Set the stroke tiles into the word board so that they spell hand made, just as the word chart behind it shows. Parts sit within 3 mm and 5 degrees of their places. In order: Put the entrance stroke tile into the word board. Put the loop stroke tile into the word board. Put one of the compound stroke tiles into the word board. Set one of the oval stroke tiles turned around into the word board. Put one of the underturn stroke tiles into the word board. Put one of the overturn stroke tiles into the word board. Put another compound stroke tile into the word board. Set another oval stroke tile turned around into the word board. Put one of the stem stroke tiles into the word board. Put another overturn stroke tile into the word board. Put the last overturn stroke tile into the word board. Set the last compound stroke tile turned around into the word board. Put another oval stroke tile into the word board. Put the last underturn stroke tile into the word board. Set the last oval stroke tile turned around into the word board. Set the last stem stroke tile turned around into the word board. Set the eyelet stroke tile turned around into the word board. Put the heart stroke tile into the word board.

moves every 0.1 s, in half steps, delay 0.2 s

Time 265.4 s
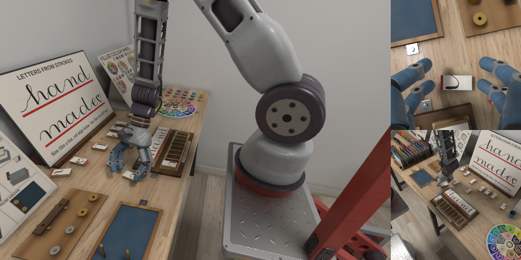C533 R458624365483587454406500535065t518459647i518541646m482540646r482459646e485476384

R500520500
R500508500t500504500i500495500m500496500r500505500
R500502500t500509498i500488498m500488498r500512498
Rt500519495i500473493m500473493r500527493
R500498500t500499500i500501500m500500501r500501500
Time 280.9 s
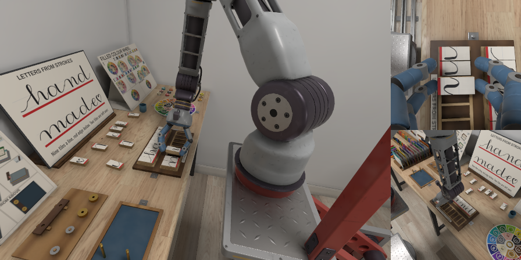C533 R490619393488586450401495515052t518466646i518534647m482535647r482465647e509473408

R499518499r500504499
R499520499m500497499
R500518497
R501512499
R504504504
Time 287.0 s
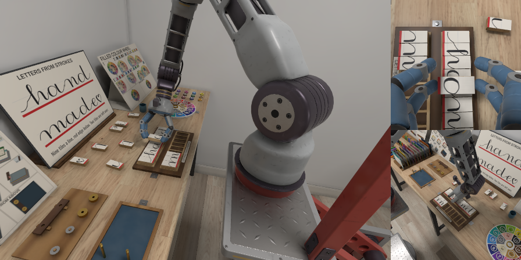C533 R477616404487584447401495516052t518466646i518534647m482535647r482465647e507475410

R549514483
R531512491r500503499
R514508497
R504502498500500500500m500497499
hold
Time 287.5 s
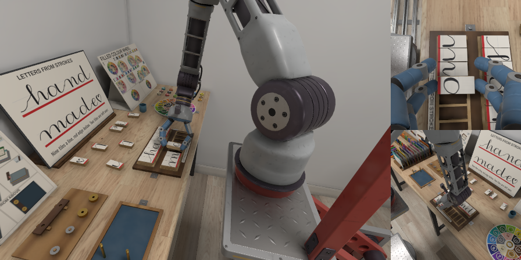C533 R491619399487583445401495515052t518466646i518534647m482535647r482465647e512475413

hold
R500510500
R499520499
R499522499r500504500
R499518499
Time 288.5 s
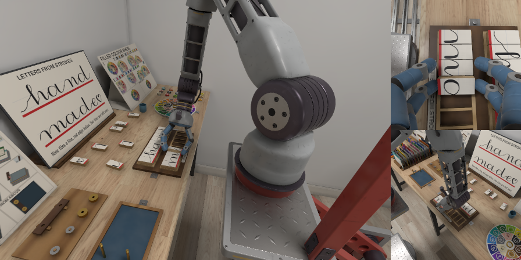C533 R492624399487583445401495515052t518466646i518534647m482535646r482466647e510479416

R498504496t500494500i500506500m500504500r500495500
Ri500505500m500505500r500495500
R500502497m500505500r500496500
Rm500503500
hold
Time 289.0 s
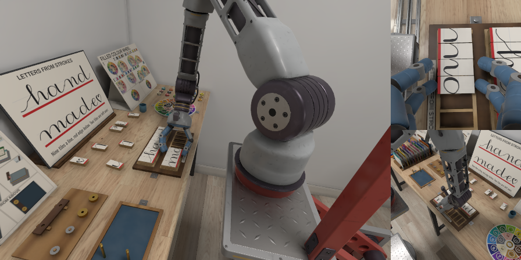C533 R491625399491583445401500515064t518460646i518540647m482539647r482461647e508480416

R500498500
R500488500
R497476500499502499500
R483468492
R463466484501502501500
R437472473503504500500
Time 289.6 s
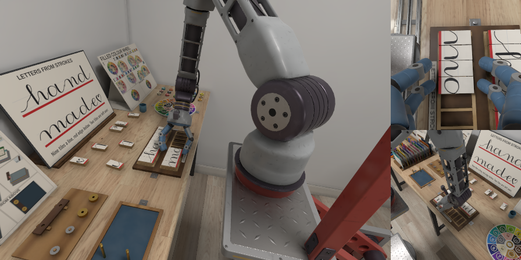C533 R491622399491583445401500516065t518459646i518540647m482540647r482460647e509477413

R420480465504508498500
R410490462504508498500
R410496462504508501500
R410502462504508501500
R410504462503508500500
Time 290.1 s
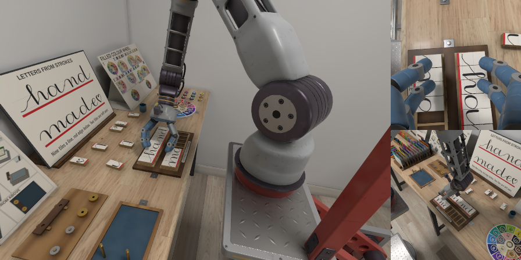C533 R472616391490585448402501521065t518459646i518540647m482540647r482460647e499473400

R410508462503508500500
R413512461504508501500
R423514465504508501500
R434516474503506500500
R456516483
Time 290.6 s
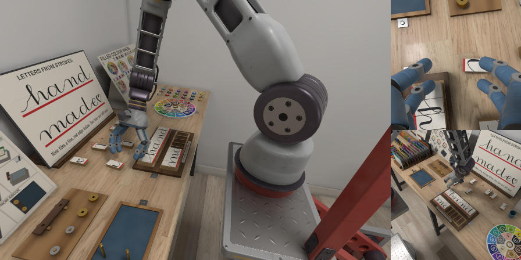C533 R448619381487587452404500527065t518459646i518540647m482540647r482460647e486477389

R474516489501502501500
R490510496
R497504497
hold
hold
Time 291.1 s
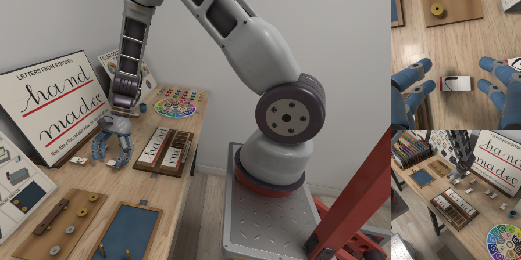C533 R439622377486588454404500530065t518459646i518540647m482540647r482460647e482480387

R504520501
R506538500t500502500i500498500m500498500r500502500
R503536500t500505500i500495500m500495500r500505500
R500520500
Rt500501500i500499500m500499500r500501500
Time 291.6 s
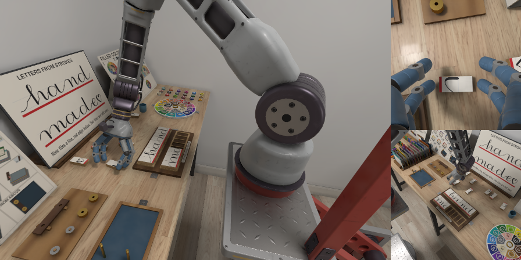C533 R440627377486588454405500530063t518460646i518540647m482540647r482460647e479484389

R500504500t500509499i500487498m500487498r500513498
Rt500519496i500472493m500472493r500528493
R500498500t500526493i500464488m500464488r500537488
R500488500t500494502i500509502m500502501r500500501
R504474501t500485504
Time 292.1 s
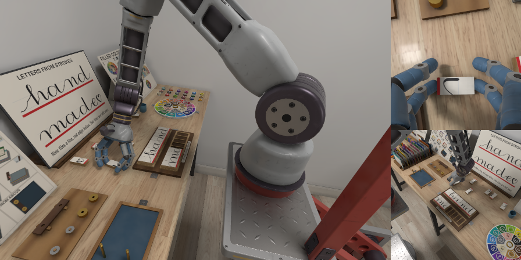C533 R440629377486588454405500530027t518476644i518519643m482533646r482466646e479485389

R517462511499498501500
R536456520499496501500
R559462534499494501500i500503500
R578470543497494503500
R588478550494494503500m500499499r500501499
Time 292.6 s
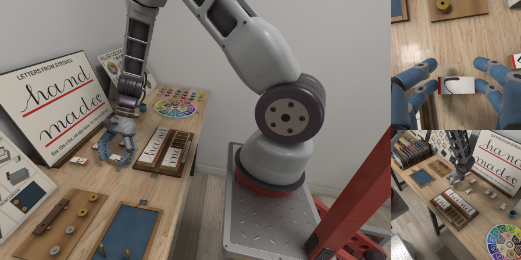C533 R445620380485587453404499528051t518466647i518534647m482535647r482465647e487477390

R591484550496492502500
R592492551497492503500
R593498550497492503500
R593502553497492503500m500498500r500502500
R589506551497492500500
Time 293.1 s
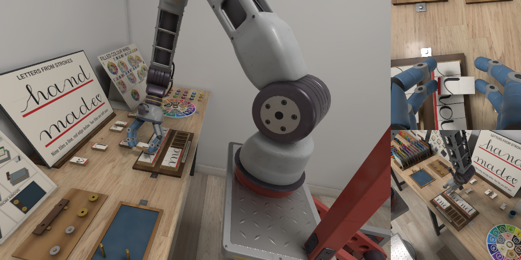C533 R469616393485585449403496522052t518466647i518534647m482535646r482465646e502473403

R579508544497492500500
R565512536497494500500
R546514527499496501500m500498500
R529514516500496500500r500502500
R513508507
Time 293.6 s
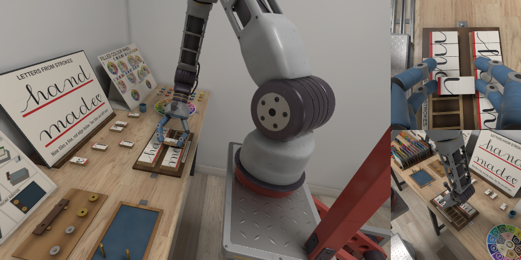C533 R490618404486583446402494517052t518466647i518534647m482535647r482465647e514475414

Rm500497500r500503500
hold
hold
R500510500r500503499
R499520499
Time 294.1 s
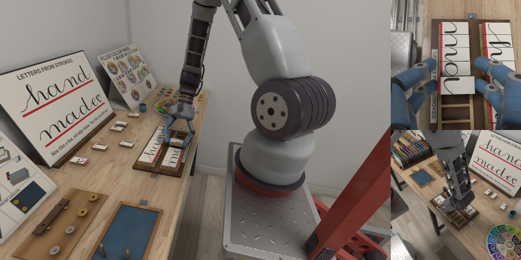C533 R492619406487583446401495515052t518466647i518534647m482535647r482465647e514476415

R499524499
R500518497
R503510500
R504506504r500503500
R502506504500500494500m500496499
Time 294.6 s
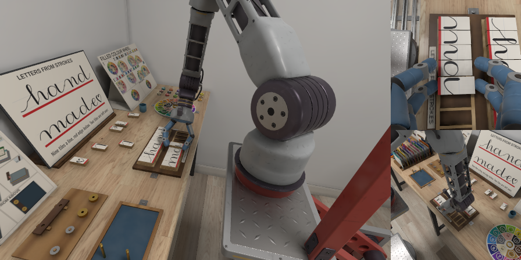C533 R492623406487583446401495515052t518466647i518534647m482535647r482466646e513480418

R496506502498500490500t500498500i500502500m500498499r500501500
R496506499500500492500t500495499i500505500m500502499r500497500
R497506497t500493500i500506500m500505500r500495500
R498504496499500499500t500495500i500505500m500505500r500494500
Rm500504500r500495500
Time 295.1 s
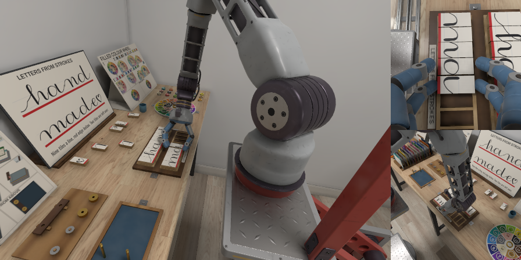C533 R492625406491584446401500515060t518462646i518538647m482536646r482463646e511481418

Rr500496500
Rr500496500
hold
hold
R500486500
R497472503r500500501
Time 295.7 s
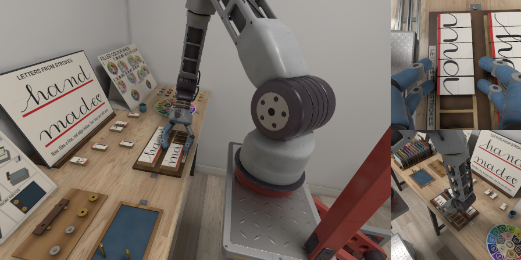C533 R492625406492583445401500515064t518459647i518540647m482540646r482458646e510482418

R484466517501500501500r500501500
R466470536501498501500r500502500
R446476557503496500500
R433482571503494500500
R426490576503494500500r500501500
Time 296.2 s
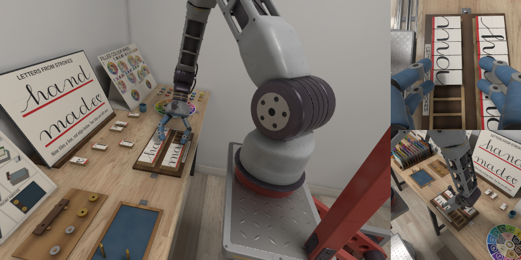C533 R485618413492584446401500514065t518459647i518540647m482540646r482458646e510478415

R426494576503494500500
R426498576503494500500
R427500577503496500500
R427502577503496500500
R426504576503494500500
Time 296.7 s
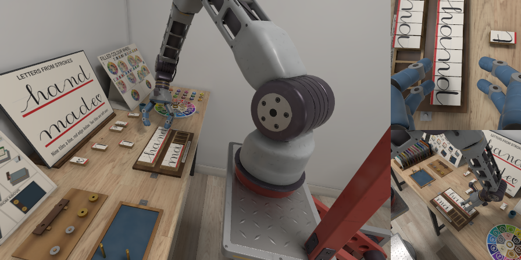C533 R466616433496585448400500508065t518459647i518540647m482540646r482459647e502488418

R426506576504494501500
R426508576504496501500
R427510577504496501500
R427512574503494500500
R435512568
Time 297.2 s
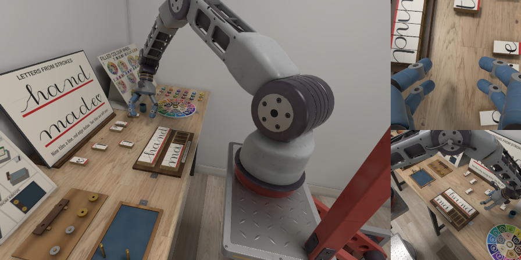C533 R446618454499587450400500503065t518459647i518540647m482540646r482459647e494508425

R446514557503496503500
R463516539503498503500
R477514522
R488510510
hold
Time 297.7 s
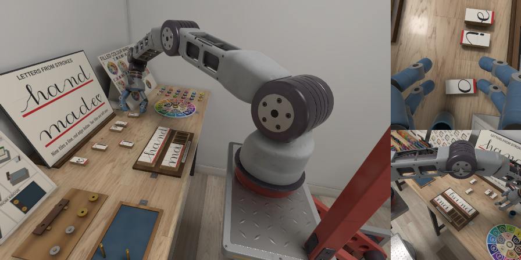C533 R434622467500587451400500500065t518459647i518540647m482540646r482459647e489533428

hold
hold
R499520501500498500500
R497540503500496500500t500502500i500498500m500498501r500502500
R499540501t500505500i500495500m500495501r500505500
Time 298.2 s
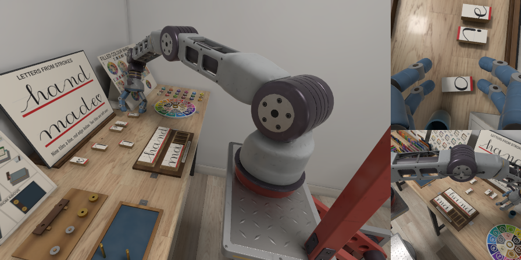C533 R433623468500587451400500500065t518459647i518540647m482540646r482459647e488536429

R500520500m500495500
R500508500t500505500i500495500m500495500r500505500
Rt500504499i500494499m500494499r500506499
Rt500512498i500482497m500482497r500518497
R500500500t500501500i500500501m500499500r500503500
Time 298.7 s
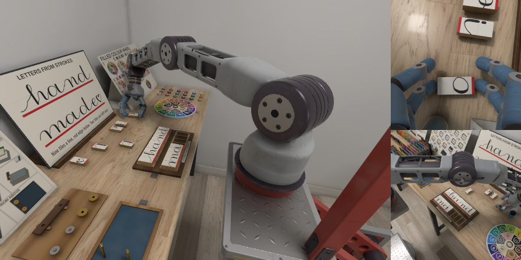C533 R433629468501587451400500498052t518466647i518534646m482534647r482463646e488542429

R500488500t500497501i500504501m500501500
R503472497500496500500t500494501m500502500
R517462485501476499500
R535462472503454500500
R553466456503432500500m500499500
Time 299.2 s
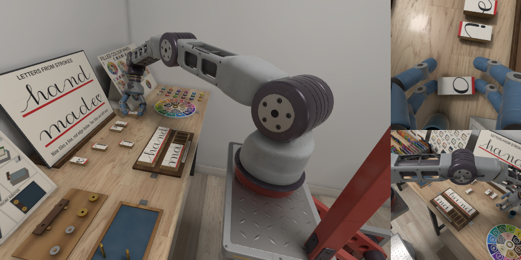C533 R434624467504588452400500491051t518466647i518533647m482535647r482465646e488536428

R566472447504416498500r500502501
R569480441504406498500
R571484443504404498500m500498500
R571490443504406498500r500502500
R571492443504406498500r500502499
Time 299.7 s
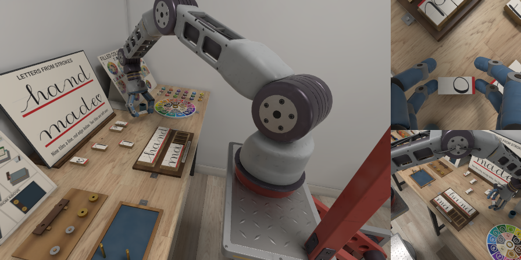C533 R452618454534589470433501426052t518466647i518534647m482536647r482465647e485508417

R569494444503404500500m500497500
R568496446503404500500
R568498446501406501500
R565498446501406501500
R564500447503408503500
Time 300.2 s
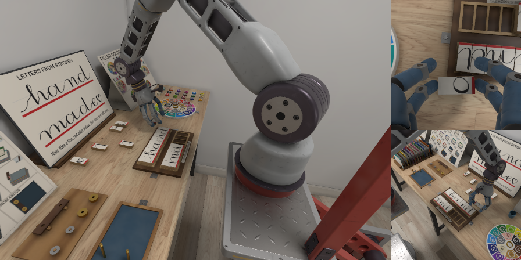C533 R471617440543590508514502401052t518466647i518534647m482535647r482465647e487484400

R559502449501412501500
R551502455500424500500m500497499
R541504462499438501500r500503499
R536504468499446501500
R536504471500448500500
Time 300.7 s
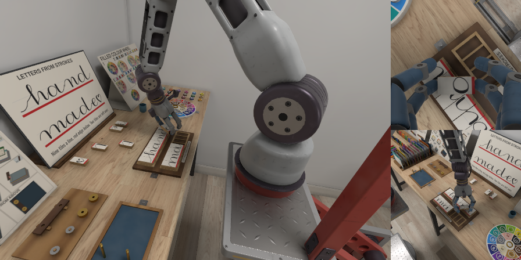C533 R485617429524591535577504437052t518466647i518534647m482535646r482465647e494470389

R533506471500450500500m500497500
R532508472499452501500
R526510475499458501500
R521512481499468501500m500496500r500503500
R511508488499480501500
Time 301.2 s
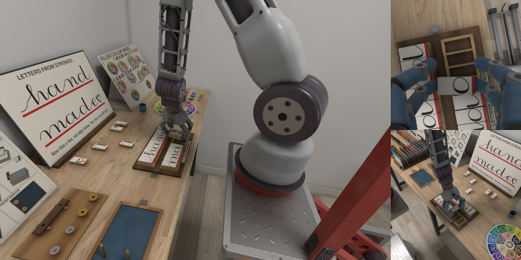C533 R493619421506591541597504476052t518466647i518534647m482535647r482466646e498467389

hold
R500500500
hold
hold
R499508501r500504500
R497518500501498501500
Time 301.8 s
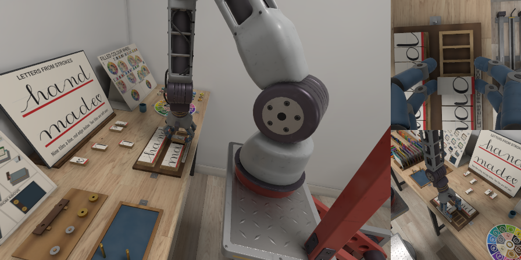C533 R495620419502591541599505485052t518466647i518534647m482534647r482465647e498468390

R499522499
R500518497
R500512500m500496499
R504506501
R504506504500500494500
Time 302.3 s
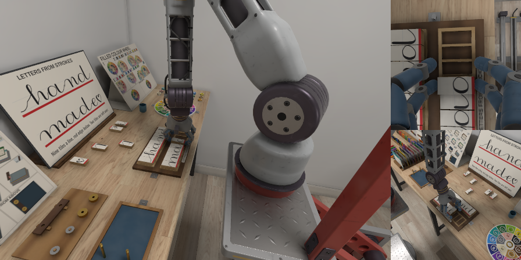C533 R494624419501591541599505486052t518466647i518534647m482534647r482465647e494472393

R500506503498500490500t500499500i500501500m500497499
R496508499497500492500t500496500i500504500m500501499r500500499
R497506497t500494500i500507500m500505500r500497499
R497504497m500506500r500496499
Rt500497500m500506500r500495500
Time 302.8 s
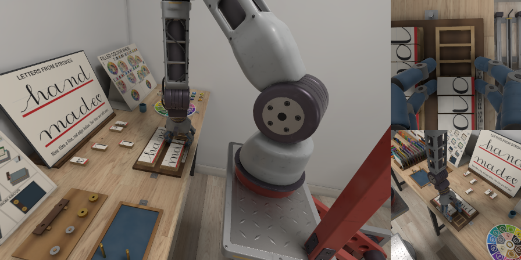C533 R494626420506591540599500485056t518464647i518536647m482535646r482465646e492474393

hold
Rm500504501
hold
R500490500
R500478500
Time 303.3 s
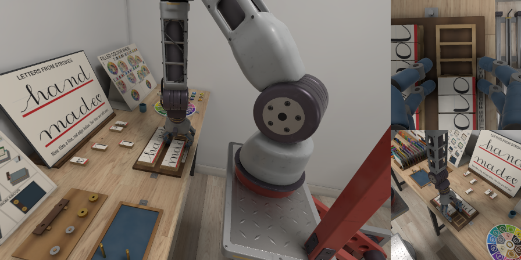C533 R494626419506592540599500485065t518460647i518541647m482540646r482460646e492474393

R482468496503500500500m500500499
R457468493m500499500
R429472488
R406480483503500500500m500499500
R392488480
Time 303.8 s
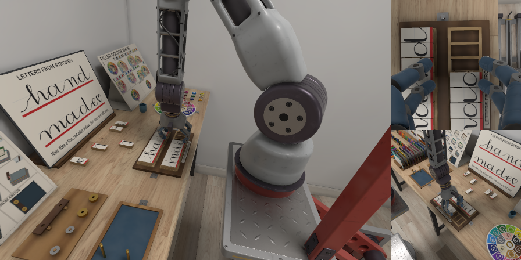C533 R486619418506591541599500486065t518460647i518541647m482542647r482460646e494468384

R390494479503500500500
R391496482503500500500
R391500482504500498500
R392502480
R390504479503500500500
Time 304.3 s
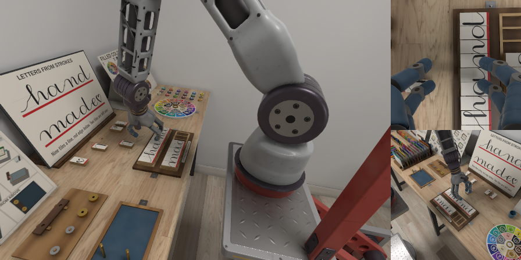C533 R457617413507589544599499486065t518460647i518541647m482541646r482460646e483472373

R392506480504498501500
R393510482504498501500
R403512483
R415514485503500500500
R437514490
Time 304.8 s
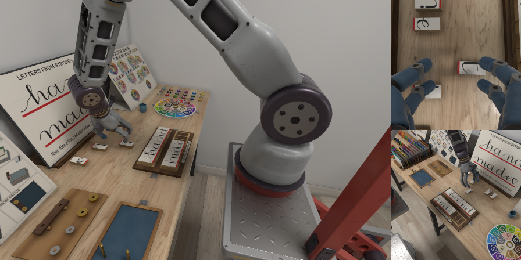C533 R429619408507588547599499486065t518460647i518541647m482541646r482460646e472483367

R460516493
R480510498
hold
R500500500
hold
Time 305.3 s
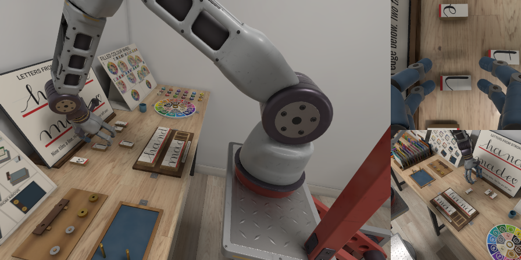C533 R419622407507588548599499486065t518460647i518541647m482541646r482460646e467489365

hold
R500514500
R499534501t500501500i500499500m500499500r500501500
R499536501t500504500i500496500m500496500r500504500
R501524501t500505500i500495500m500495500r500505500
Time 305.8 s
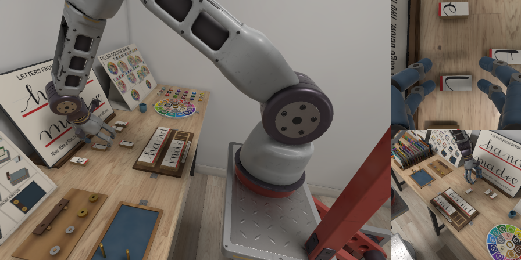C533 R419626407507588548599499486065t518460647i518541647m482541646r482460646e466491365

R500512500t500505500i500495500m500495500r500505500
Rt500505499i500492499m500492499r500508499
Rt500516496i500477495m500477495r500523495
Rt500499500i500500501m500499500r500500501
R500490500t500496501i500505501m500500501r500499501
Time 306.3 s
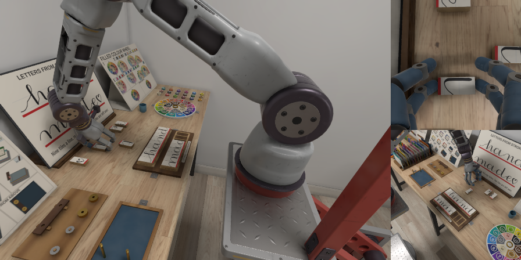C533 R419629407507588548599499486043t518470646i518529646m482534646r482467646e464494366

R501478501501502501500i500511502
R516466504501516501500
R533462506501536499500
R553464511500560497500m500498500
R568474515500578497500
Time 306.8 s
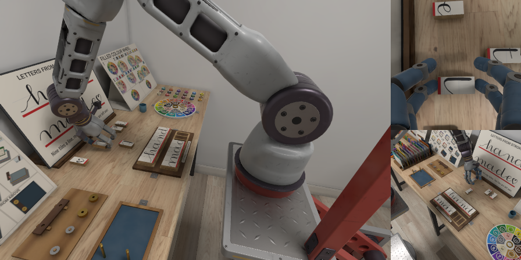C533 R422623407513587547596500474051t518466646i518534647m482535647r482465647e467490366

R575480516500588497500
R578484516500590497500
R578488516500590497500m500498499r500502499
R577492515498590496500
R577496515498590496500m500498499
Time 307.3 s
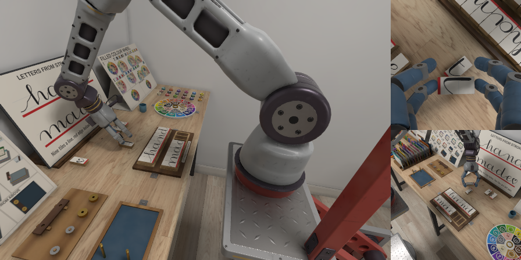C533 R443617411543587525551499414052t518466646i518534647m482535647r482465647e471488375

R577496515498590496500r500502500
R577496515497590497500
R574498515496588499500
R573498516496588499500m500497500r500503500
R573500516496588499500
